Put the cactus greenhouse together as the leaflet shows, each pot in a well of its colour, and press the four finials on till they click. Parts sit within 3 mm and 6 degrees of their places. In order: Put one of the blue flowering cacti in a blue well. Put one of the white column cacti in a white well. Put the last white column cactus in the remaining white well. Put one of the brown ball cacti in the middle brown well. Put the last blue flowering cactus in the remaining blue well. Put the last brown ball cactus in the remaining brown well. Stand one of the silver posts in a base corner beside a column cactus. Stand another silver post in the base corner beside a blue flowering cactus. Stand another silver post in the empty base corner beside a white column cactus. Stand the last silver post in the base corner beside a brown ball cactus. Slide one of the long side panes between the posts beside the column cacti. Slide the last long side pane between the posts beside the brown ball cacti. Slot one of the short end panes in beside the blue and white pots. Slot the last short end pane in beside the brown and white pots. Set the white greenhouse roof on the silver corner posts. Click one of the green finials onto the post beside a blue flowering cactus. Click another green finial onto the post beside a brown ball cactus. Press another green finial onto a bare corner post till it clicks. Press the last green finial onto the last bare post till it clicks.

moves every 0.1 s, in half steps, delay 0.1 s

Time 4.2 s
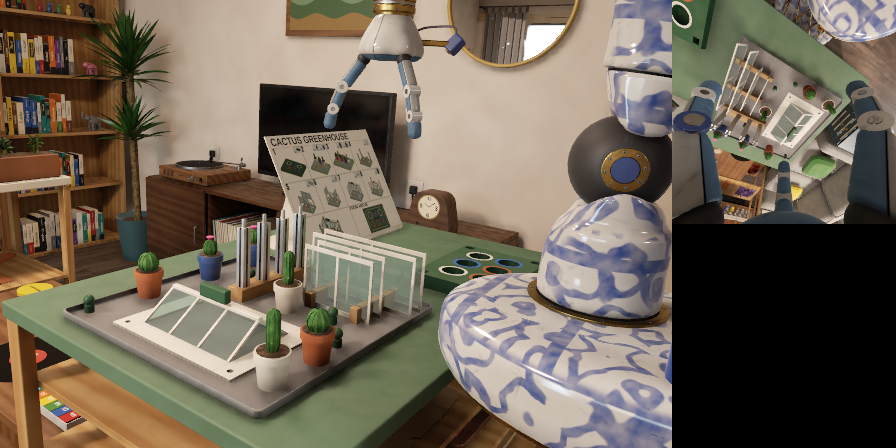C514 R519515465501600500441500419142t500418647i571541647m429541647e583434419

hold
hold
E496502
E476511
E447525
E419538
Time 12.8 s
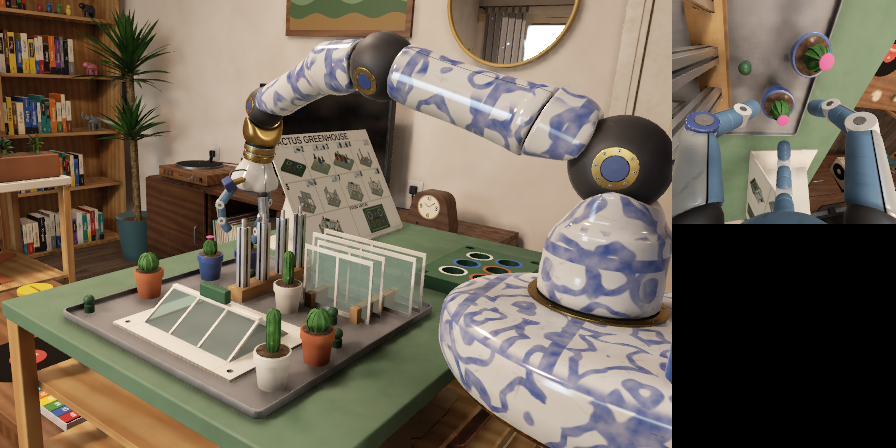C514 R459582533487598513444482581062t500461647i534519647m466519647e515496463

R500550500
R500534500
R500516500
R500504500
hold
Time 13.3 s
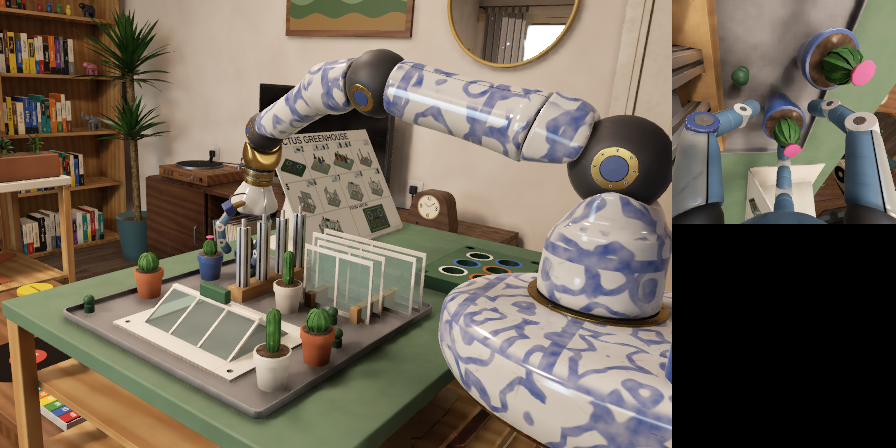C514 R459588533486598513444482581062t500461647i534519647m466519647e515500464

hold
R500500500t500506500i495497500m505497500
hold
R500502500t500506500i495497500m505497500
Rt500506500i495497500m505497500
Rt500504498i495497498m505497498
Rt500512496i486492494m514492494
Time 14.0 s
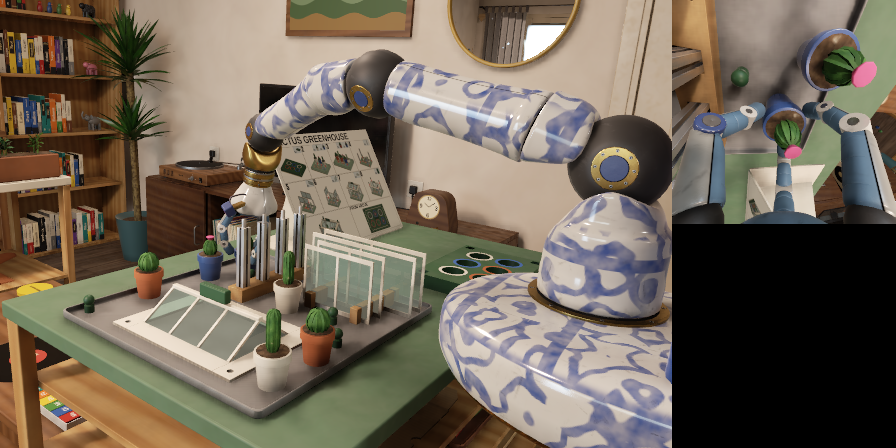C514 R459588533486598513444482581048t500468647i528516647m473516647e515500464

Rt500519493i477487489m523487489
Rt500520492i476486488m524486488
Rt500521492i475486488m525486488
R502492501t500520492i476487488m524486488
R502468501t500519492m523486488
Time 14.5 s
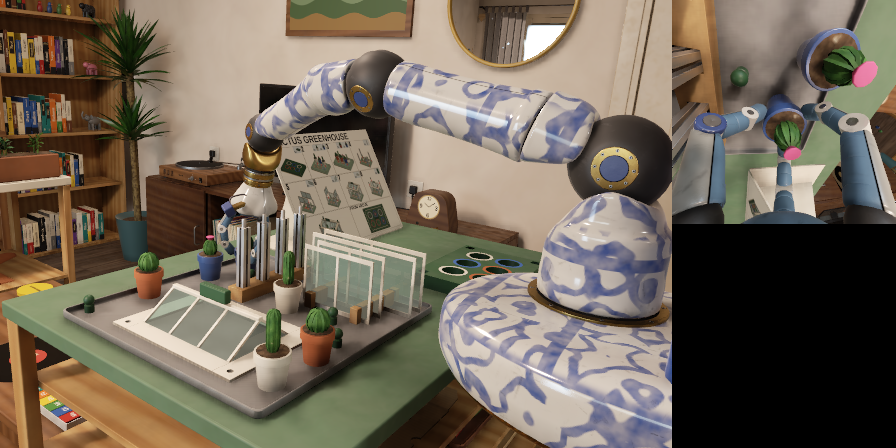C514 R459587533486598513444482581044t500470646i526515646m474515646e515500464

R501440498i477487489m523486489
R501412498
R500396500
R502388501
R506388501
